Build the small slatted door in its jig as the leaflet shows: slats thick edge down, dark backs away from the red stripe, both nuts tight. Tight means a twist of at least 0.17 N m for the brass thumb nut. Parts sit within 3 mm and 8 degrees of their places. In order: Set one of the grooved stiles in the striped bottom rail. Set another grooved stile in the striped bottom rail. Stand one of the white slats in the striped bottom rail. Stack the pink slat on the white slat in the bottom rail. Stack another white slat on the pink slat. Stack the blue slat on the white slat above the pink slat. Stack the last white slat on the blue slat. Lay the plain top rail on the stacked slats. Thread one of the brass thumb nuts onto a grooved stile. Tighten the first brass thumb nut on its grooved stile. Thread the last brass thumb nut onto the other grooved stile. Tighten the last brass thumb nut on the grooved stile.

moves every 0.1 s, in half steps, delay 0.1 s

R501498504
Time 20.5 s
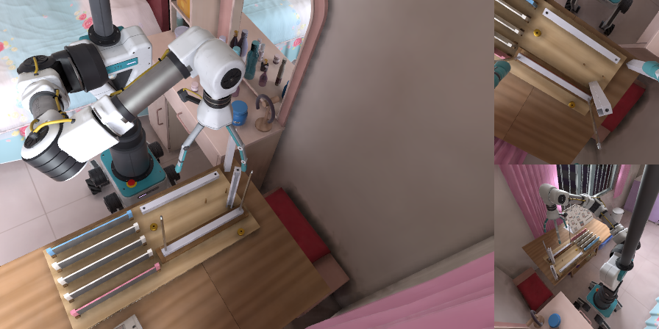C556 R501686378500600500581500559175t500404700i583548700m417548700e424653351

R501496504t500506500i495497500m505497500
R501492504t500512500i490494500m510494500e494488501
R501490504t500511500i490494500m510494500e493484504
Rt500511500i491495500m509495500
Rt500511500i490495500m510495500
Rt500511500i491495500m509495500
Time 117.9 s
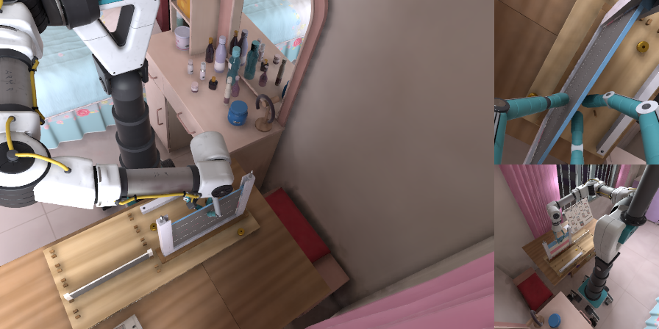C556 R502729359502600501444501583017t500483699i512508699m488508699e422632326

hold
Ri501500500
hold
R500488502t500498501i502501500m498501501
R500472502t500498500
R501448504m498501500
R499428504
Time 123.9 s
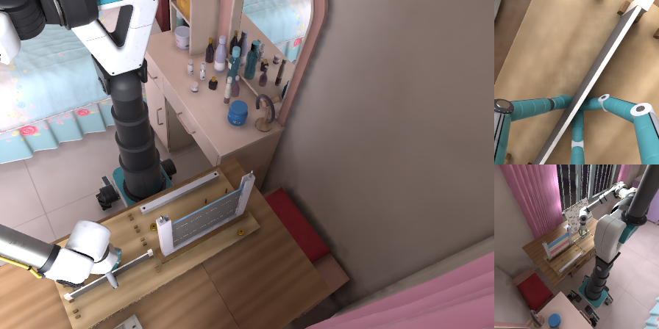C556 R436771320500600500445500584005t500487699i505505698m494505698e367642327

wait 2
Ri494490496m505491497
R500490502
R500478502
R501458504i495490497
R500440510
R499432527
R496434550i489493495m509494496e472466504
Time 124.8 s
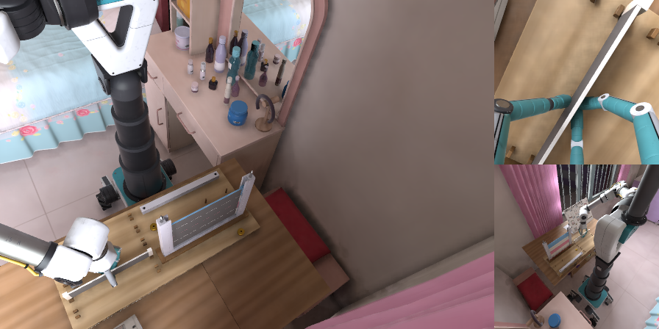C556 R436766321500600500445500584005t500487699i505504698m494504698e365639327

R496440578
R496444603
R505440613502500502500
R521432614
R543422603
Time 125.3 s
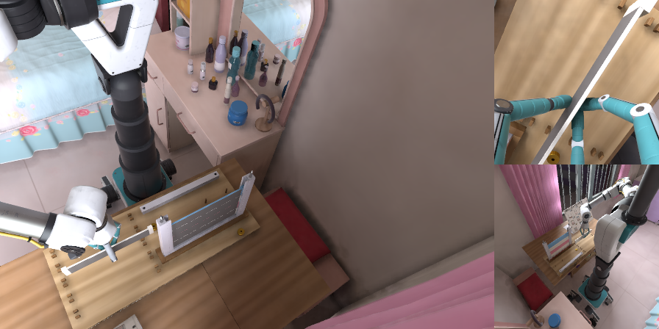C556 R435754336500600500445500584005t500487699i504505698m494505698e360634328

R560416592502500502500e551480481
R572412581503500504500e569476476
R580410572e583470475
R585408564
R590408559t500511497i491491495m509493496
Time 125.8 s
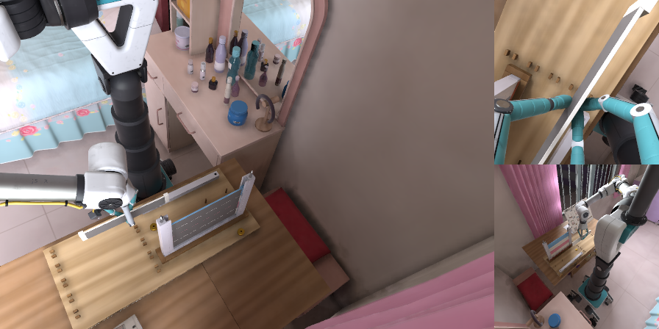C556 R447737354499600501445498584005t500487699i504505698m494505698e372630324

R591408555502500502500
R593408555
R595406548
R597408544e596458499
R601410533502500502500
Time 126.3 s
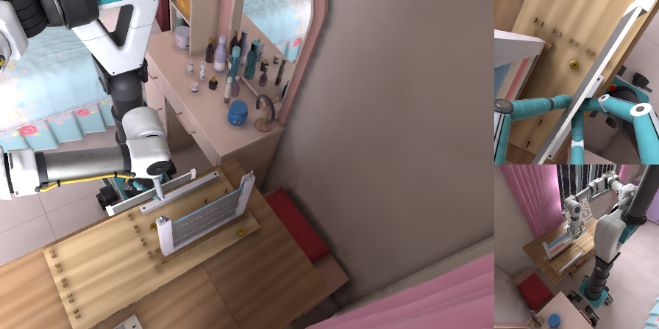C556 R466718365498600502445497584005t500487699i504505698m495505698e393624321

R606412519
R608418498
R609428474
R600442459502500500500
R590456451
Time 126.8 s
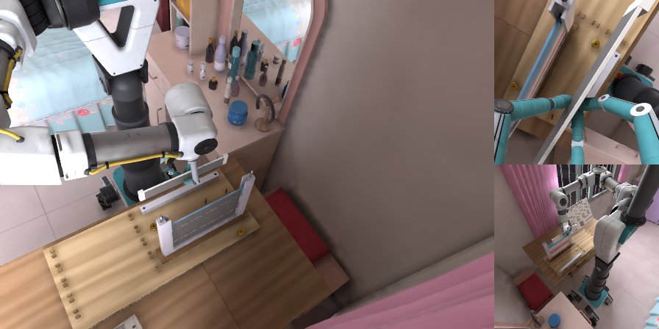C556 R487701368497600503445496584005t500487699i504505698m495505698e413615323

R570480455
R550508467
R531530480
R516540491
R507532496
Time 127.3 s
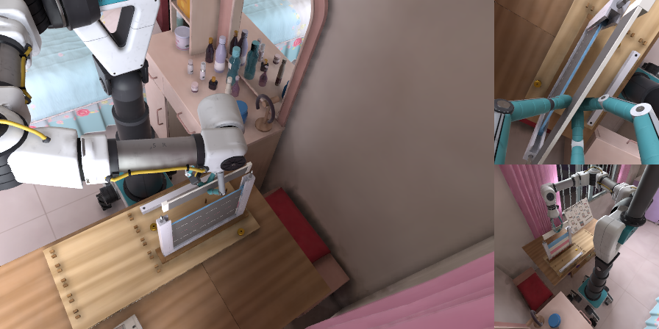C556 R501698359497600505445494584005t500487699i504505698m495505698e421616325

R503520504
hold
hold
hold
Ri492490496m508492496
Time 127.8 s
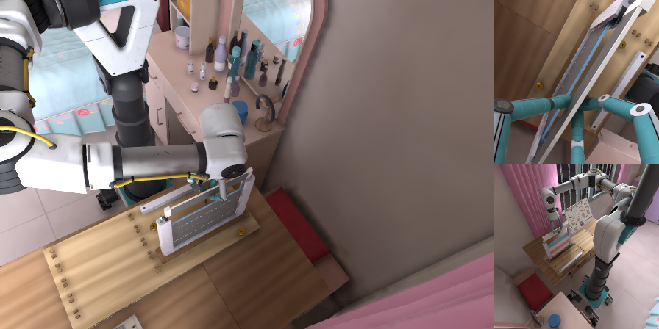C556 R502703358497600504445495584005t500487699i504505698m495505698e422618325

hold
R499502506495498495500
R498506509490498490500i490492495m509494496
R498510509492498489500
R499508506
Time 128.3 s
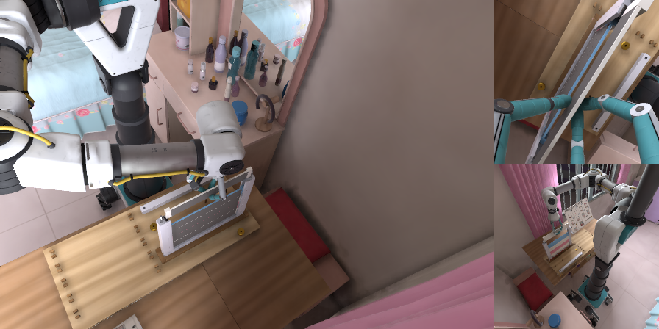C556 R502704359501600501444499583005t500487699i504505698m495505698e421618325

R499510504499500496500
R500510502
R498508500
R496506501
R496506501498500500500
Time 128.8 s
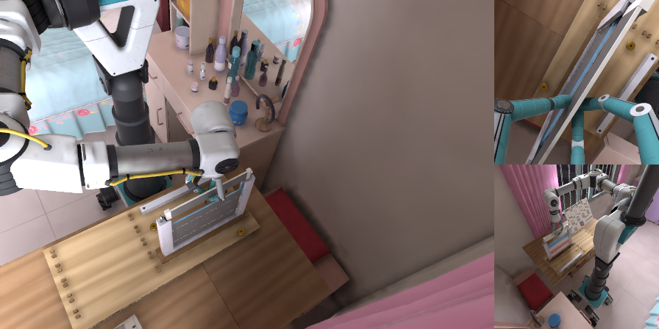C556 R502706359503600500444502583005t500487699i504505698m495505698e420619324

R498508502498500502500
R501514504497500505500
R503516505497500505500
R503514505
R501506504498500502500
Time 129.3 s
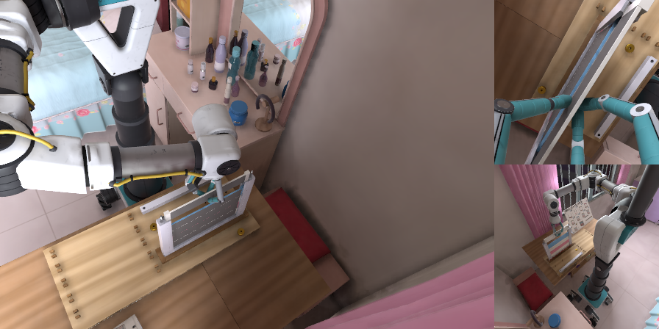C556 R502709359501600499444502583005t500487699i504505698m495505698e421620325

Re502494500
hold
hold
hold
R501508504
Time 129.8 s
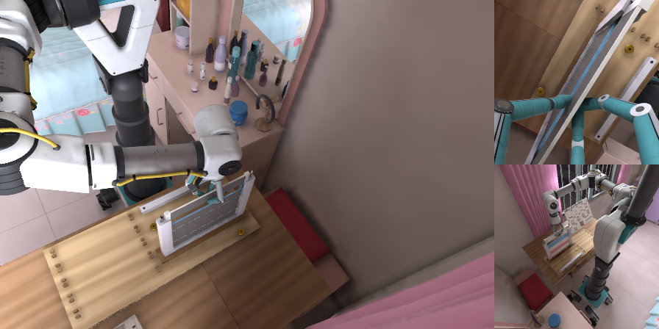C556 R502709359500600498444502583005t500487699i504505698m495505698e422619325

R501518504
R501532504m508492496
R501536504
R501534504
R501526504t500508497i493494496m506494497
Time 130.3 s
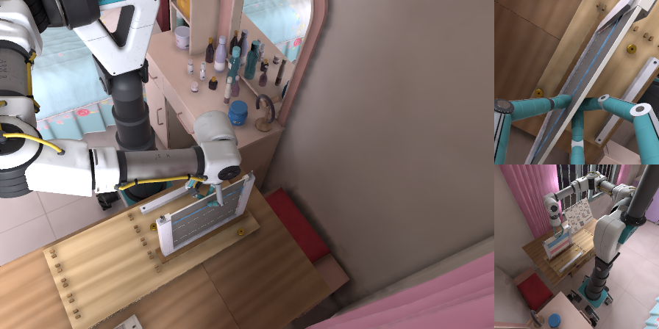C556 R502715359500600498444501583005t500487699i504505698m495505698e422621325

R501516504t500503499i498498499m502498499
Rt500499500i501500500m499500500
Rt500499500i501501500m499501500
Rt500499500i502501500m498501500
Rt500498500i502501500m498501500
Rt500497500i503501500m497501500
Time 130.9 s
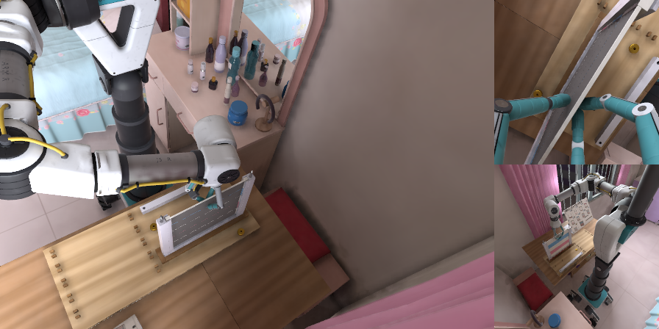C556 R502718359500600498444502583009t500485699i506506698m493506698e423624325

Rt500498500i503501500m497501500
R498498502t500501500i505502501m496501501
Rt500501500i505501501m496501501
Rm497501501
Ri502500500
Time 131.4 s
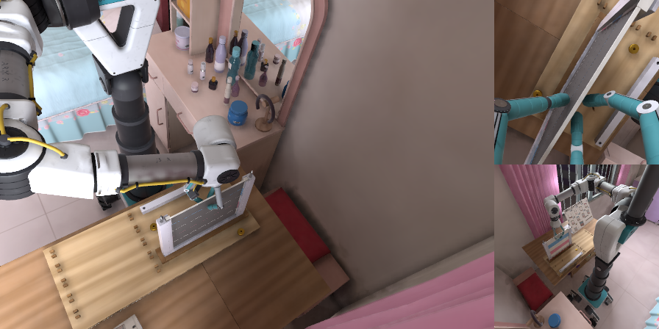C556 R502718359500600498444502583018t500484699i513508699m487508699e423624325

hold
Rm499500500
hold
R501488504t500494500i505503500m494503500
R501470504t500489500i510506500m490506500
R501444504t500489500i510506500m490506500
R499422506
R491418516
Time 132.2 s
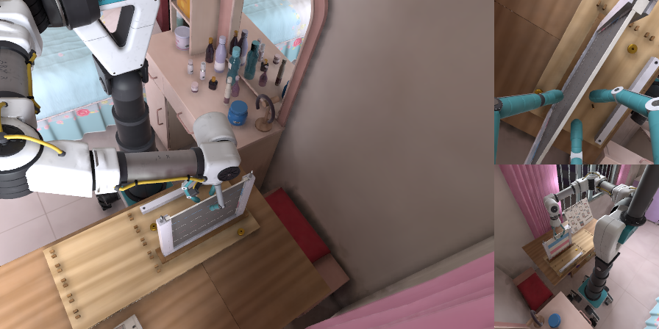C556 R502714359500600498444502583040t500473699i523513699m477513699e422622325

R482432532
R472464551
R466498562
R463540567
R461578567
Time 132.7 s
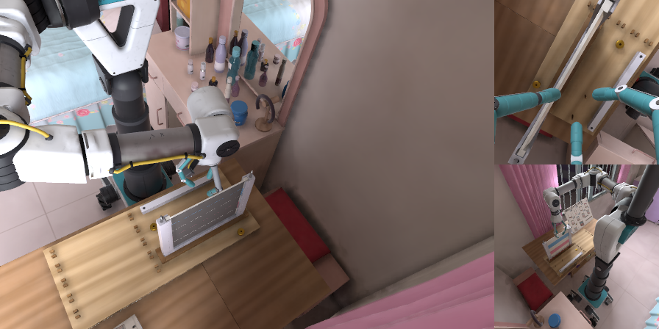C556 R498703365501600498444502583045t500471699i525515699m475515699e421616325

R460606565502500502500e509554502
R463620561
R465626558
R467628558
R465628560
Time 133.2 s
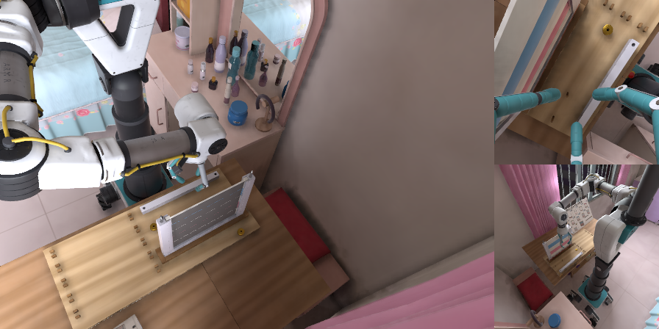C556 R490723378500600499444501583045t500471699i525515699m475515699e423626326

R462624565
R461620567e517578521
R462616565502502500500e515576523
R468604553
R479586535
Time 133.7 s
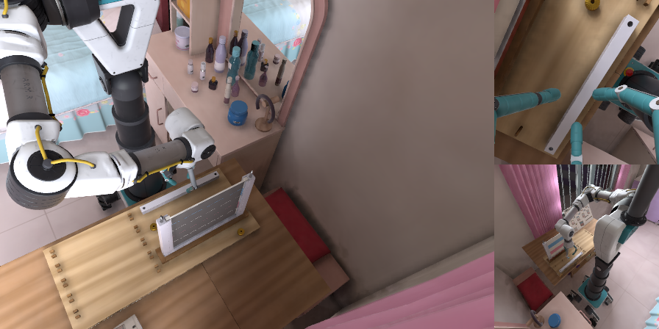C556 R482750390500600499444500583046t500471699i525515699m475515699e428643330

R489558518
R496532509
R499512504
hold
hold
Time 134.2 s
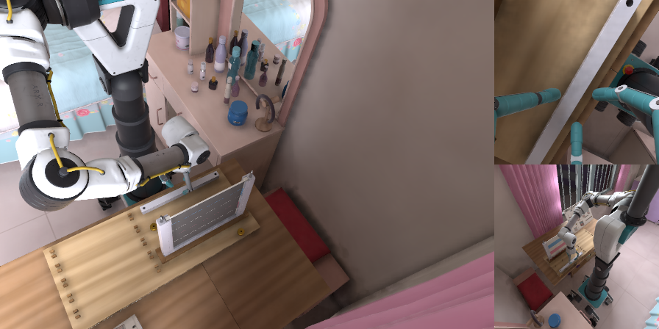C556 R479762395500600500445500584046t500471699i525515699m475515699e428652333

R500514502
R500530502
R500544502
R503544504
R501532504
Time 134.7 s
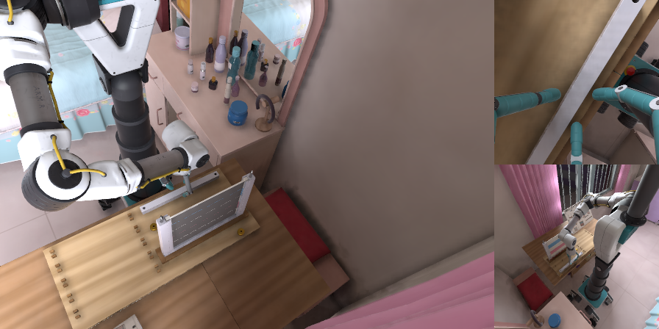C556 R479767395500600500445500583046t500471699i525515699m475515699e428654334

hold
hold
Rt500503500i498499500m502499500
Rt500505500i496498500m504498500
Rt500505500i496498500
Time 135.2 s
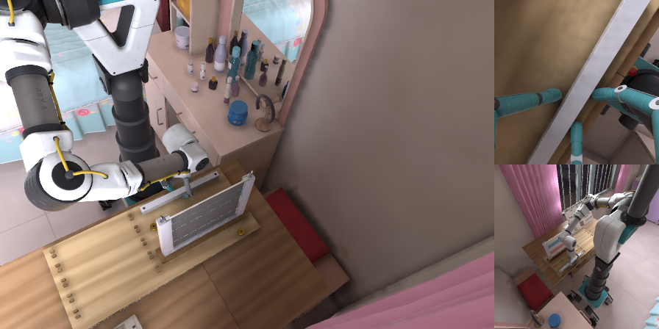C556 R479770395500600500445500584043t500473699i524514699m476514699e428657335

Rt500505500i496498500m504498500
Rt500505500i496498500m504498500
Rt500505500i496497500m504498500
Rt500499500i496497500m503498500
Ri501500500m504497500
hold
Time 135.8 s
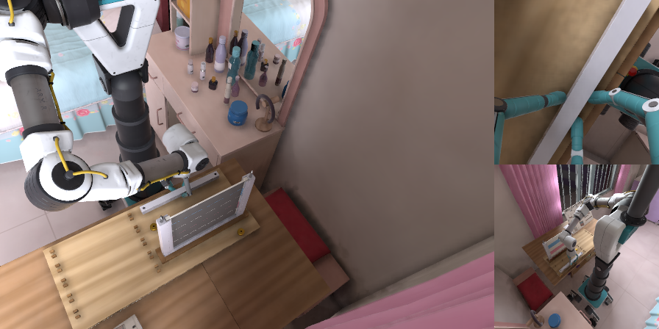C556 R479770395500600500445500584030t500478700i518511700m482511699e428657335

Rm504497500
Rt500501500m504497500
Rm504497500
Rm505496500
Rm505496499
Rm502498499
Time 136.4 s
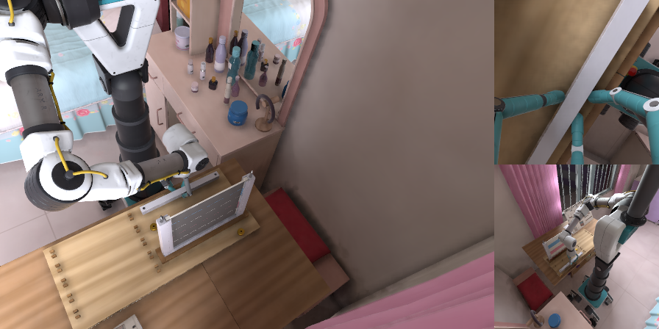C556 R479770395500600500445500583028t500477700i519511699m487509700e428657335

Rt500506498i495497498m505495497
Rt500509497i491494497m509493496
Ri492495498
Ri496497499m507492497
Ri499497499m504492497
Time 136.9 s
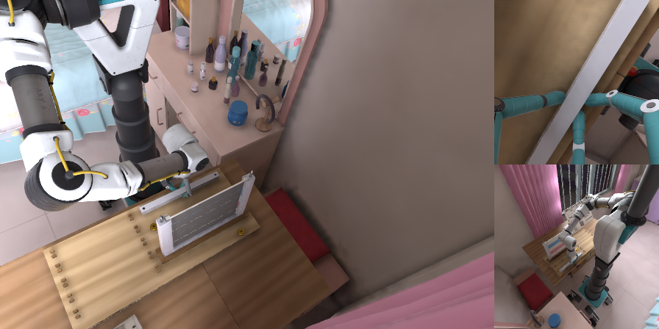C556 R479770395500600500445500584021t500478699i513509698m491509699e428657335

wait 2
Rm503491498
hold
R500490502
R500480502
R500460502i497497499m507494497e500472490
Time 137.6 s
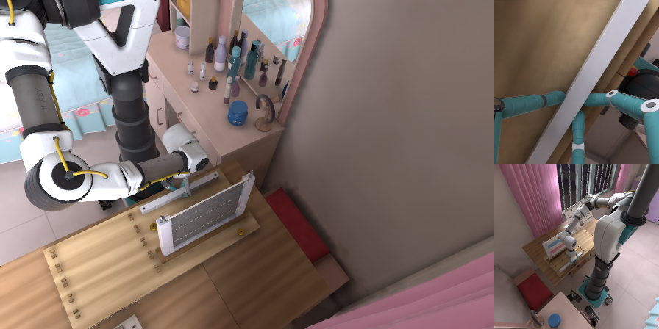C556 R479770395500600500445500583021t500478699i513509697m491508699e428657335

R500438502
R505414495
R511394485m504492497
R519382474
R527376462e484420473
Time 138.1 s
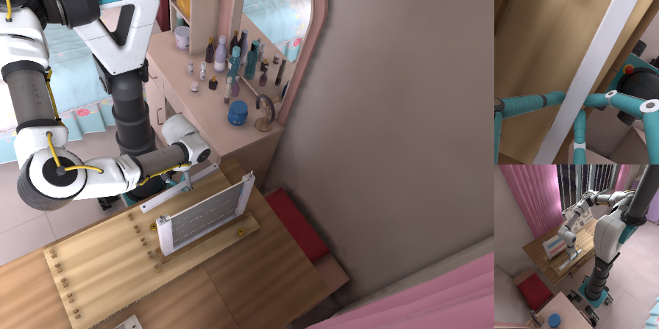C556 R480757394500600500445500584019t500478699i512508697m493509698e428649332

R530376455e483416475
R533378450m503491498e481416477
R535378450
R534378448
R534378448
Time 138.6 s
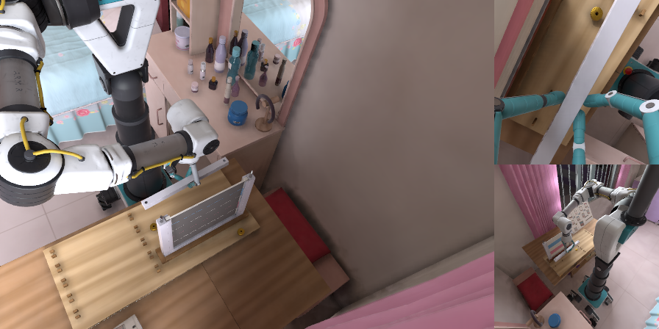C556 R486732384500600500445500583019t500478699i512508697m492508698e425632327

R534378448
R534380448
R536380448
R536382448
R536384448i500497500m503490498e488436500
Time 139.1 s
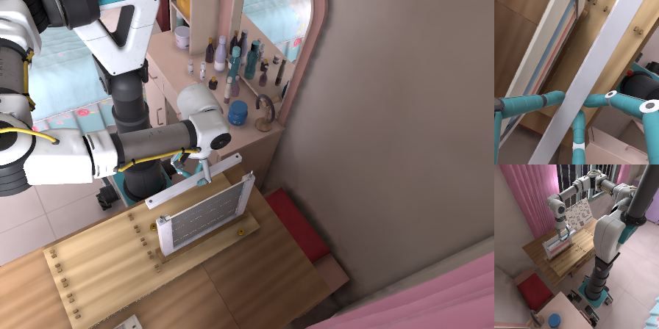C556 R493707373500600500445500583019t500478699i512508697m492508698e421618325

R534396448e495448503
R531416453e495456503
R527452462e496480501
R520492469
R516520480
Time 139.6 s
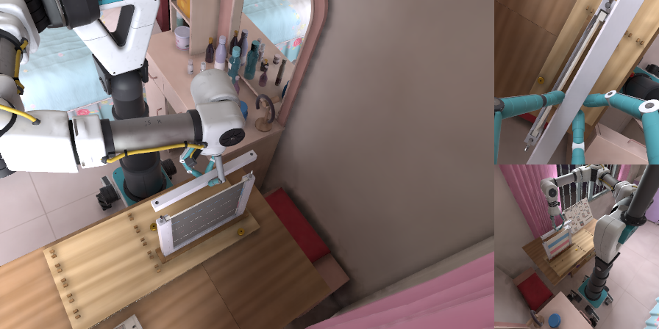C556 R500688362500600500445500584019t500477699i512508698m492508699e420608325

R510534490
R504530499
R500518502
hold
hold
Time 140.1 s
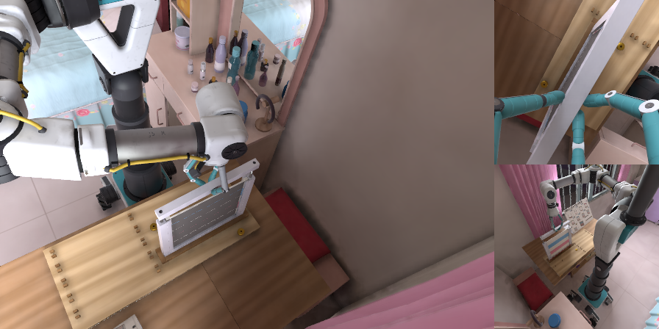C556 R502693359500600500445500583019t500477699i512508698m492508699e421611325

hold
R501498504
R501502504498500500500
R501506506496502501500
R502510508495502503500
R502512508495504503500
R501510506
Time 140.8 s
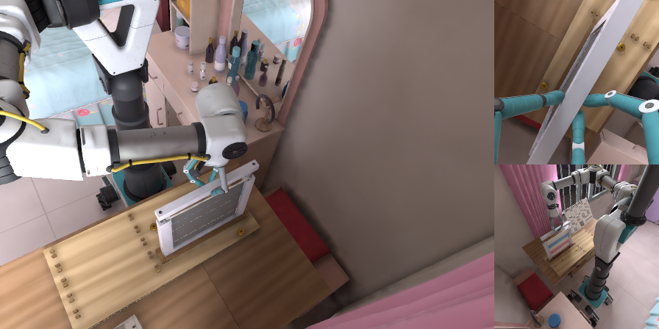C556 R502695359499600499446501584019t500477699i512508698m492508699e422611325

R501510504
R501508504
R501510504
R501512504
R501512504
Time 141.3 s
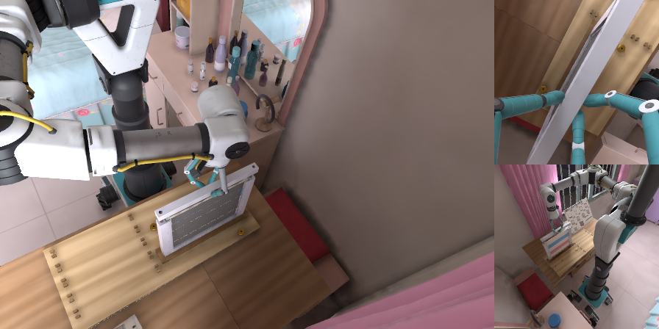C556 R502697359498600497447501585019t500477699i512508698m492508699e423612326

R500508502
R500504502
hold
hold
Ri501497500m503491498
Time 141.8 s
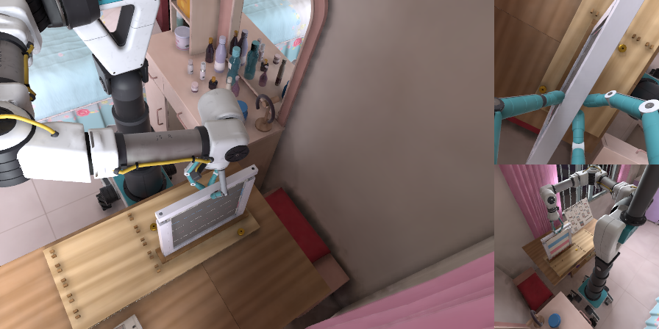C556 R502699359498600497447501585019t500477699i512508698m492508699e423613326

hold
R501500504
R501506504
R501516504
R501522504
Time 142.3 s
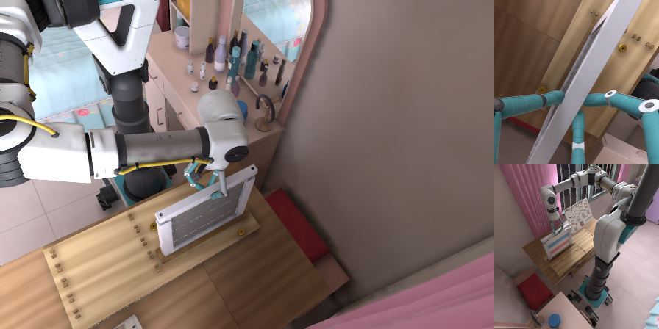C556 R502700359498600497447501585020t500477699i513508698m492508699e423614326

R501522504
R499520504
R499516504t500505499i500498500m502494499
Rt500501500i500499500m500499500
R500504502t500499500i501500500m499500500
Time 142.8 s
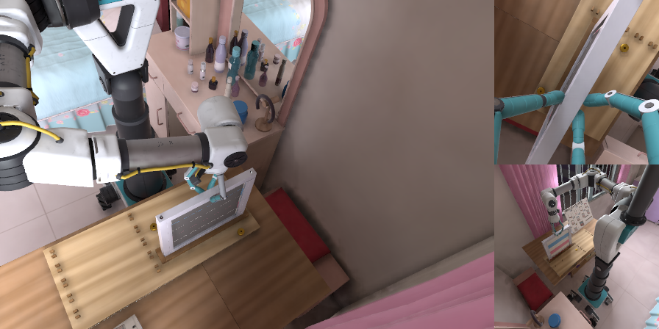C556 R502705360498600497447501585020t500477699i512508698m492508699e424616326

Rt500499500i502501500m499501500
Rt500499500i503501500m498501500
Rt500498500i503502500m497501500
Rt500494500i507504501m491504500
Rt500495500i507504501m487505500
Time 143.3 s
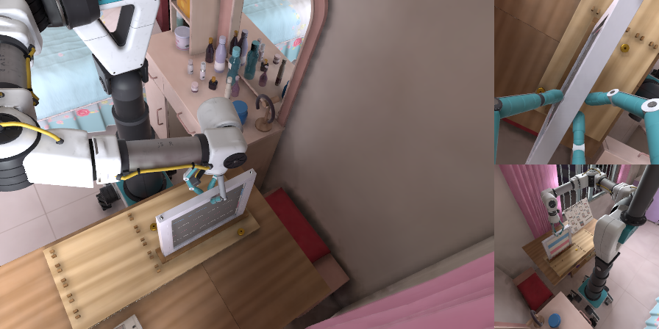C556 R502705359498600497447501585027t500473700i516510698m489510699e424617326

Rt500499500i506503501
Rt500502500
Rt500503500m498500500
Ri501500500
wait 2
R501480504
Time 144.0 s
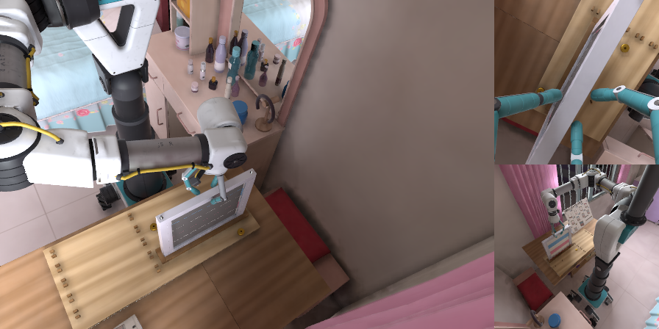C556 R502705359498600497447501585042t500473700i523513699m476514699e424617326

R499464504t500503500i498499500m502499500
R492446512t500503499i497498499m503498499
R482444522t500507498i491495498m509495498
R463452540502500498500t500501500i500500501m500499500
R444470554504498497500t500503500i497498500m503498500
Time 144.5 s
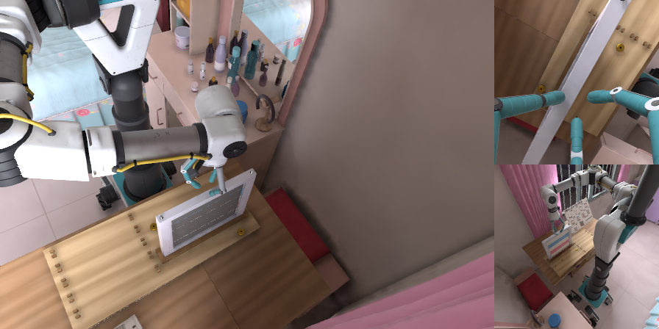C556 R500697361499600497447502585029t500478698i517510698m482510698e422613326

R419484561504498497500t500498501i503502501m497502501
R403494556503498495500
R402504538503498495500e417500484
R408516519505498497500
R421542502505498497500
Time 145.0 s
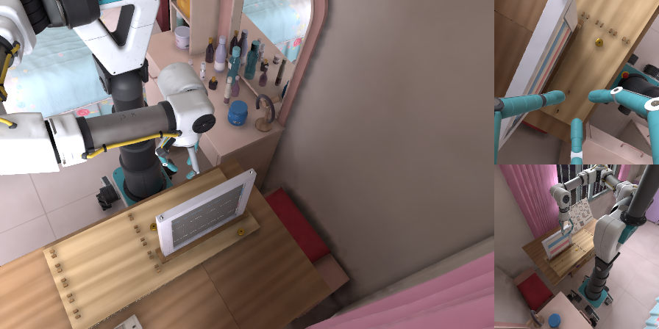C556 R483696371502600499446502584034t500477699i520512699m479512699e411611323

R431572492505496497500
R443600483505496497500
R453614479505496495500
R460624475505498495500e429566500
R467626476505498493500e438562505
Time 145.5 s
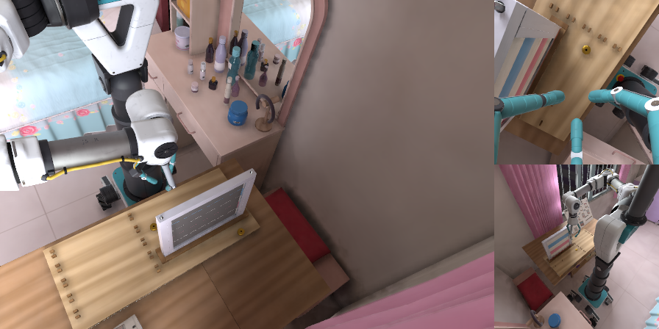C556 R470713368505600503444500583034t500477699i520512699m479512699e394621321

R469630476505498493500
R471630475503496493500
R471630475503496493500
R472628475503498493500
R475624479503498493500e468556515
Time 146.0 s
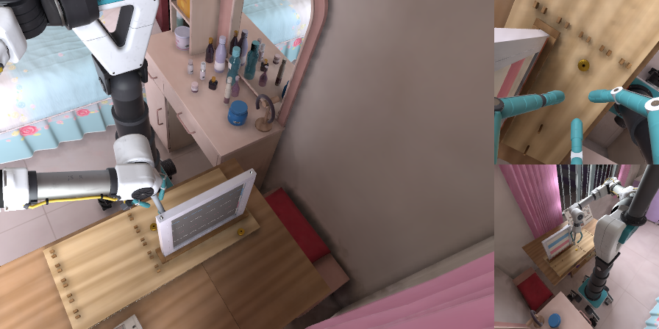C556 R464740363510599507442500581034t500476699i520512699m479512699e384634322

R480618482503498495500e478550513
R485596489e490540510
R493572495
R496542501500500498500
hold
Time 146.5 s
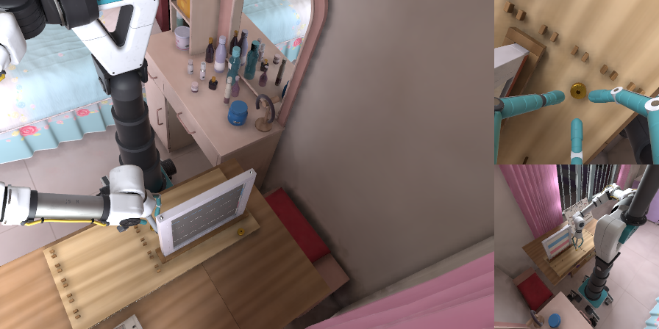C556 R461761360512599509441499581034t500476699i520512699m479512699e381645325

hold
hold
hold
R502514502
R502530502
R502542502
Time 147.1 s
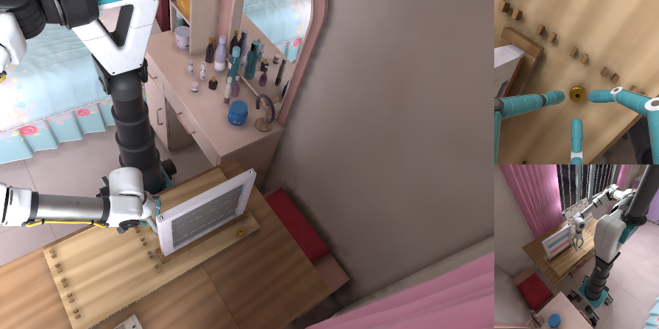C556 R461763359513599509441500581034t500476699i520512699m479512699e381646325

R500544502
R500530502
hold
hold
Rt500502500i499499500m501499500
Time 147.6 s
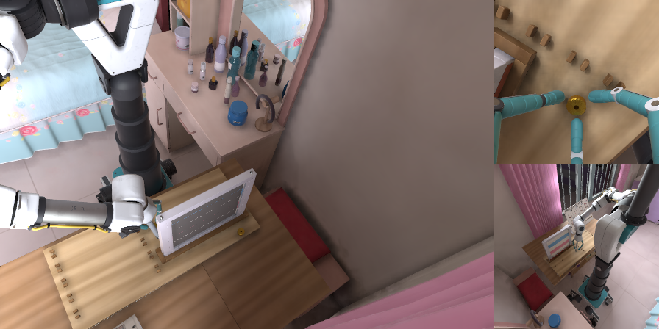C556 R461771359512599509441500581034t500476699i520512699m479512699e383651326

Rt500504500i497498500m503498500
R500500502t500504500
Rt500504500m503498500
Rt500504500i497498501m503498501
Rt500504500m503498501
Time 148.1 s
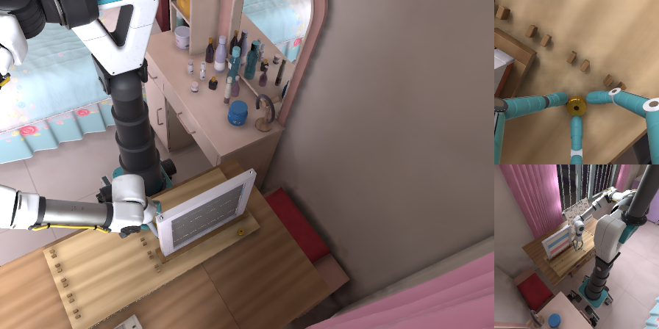C556 R461771359512599509441500581027t500481699i518511699m483510699e383651326

Rt500504500i497498501m504498500
Rt500499500i496497500m500500499
Ri500499500
Rt500505499i496497499m507496498
Rt500509498i492495497m511493497
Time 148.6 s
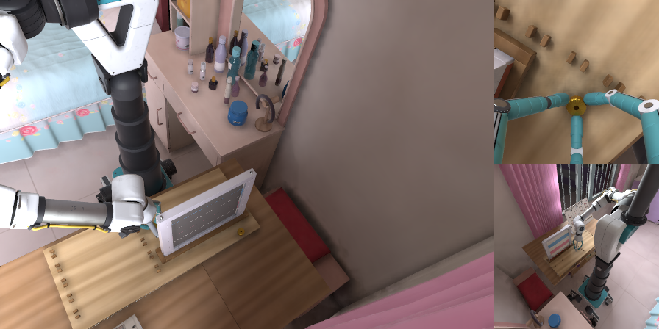C556 R461771359512599509441500581023t500482700i514509699m483510699e383651326

hold
Ri491495497
Rt500505498i495497498m506496498
hold
hold
